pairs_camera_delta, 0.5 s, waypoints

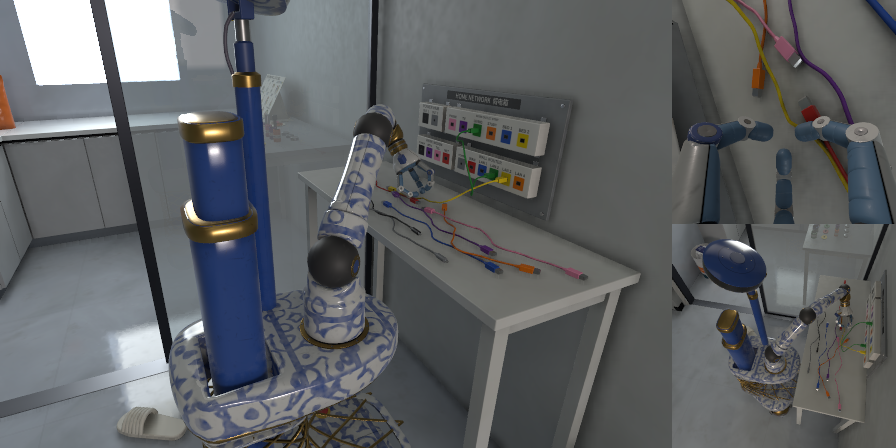R 273 -96 1299, 47 88 -7, -59 37 72, 27, tips 0 -22 133, 19 11 132, -19 11 133. Base. Camera 443, -1 -92 -39

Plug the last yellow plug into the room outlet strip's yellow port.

position x=-4 y=-7 z=+1 rotation rx=+0.1 ry=-0.7 rz=-0.4 grip=-1 thumb thumb_x=+0 thumb_y=-1 thumb_z=+0 index index_x=-1 index_y=-1 index_z=+0 middle middle_x=+0 middle_y=+0 middle_z=+0 | base forward=+0 left=+0 turn_left=+0.0
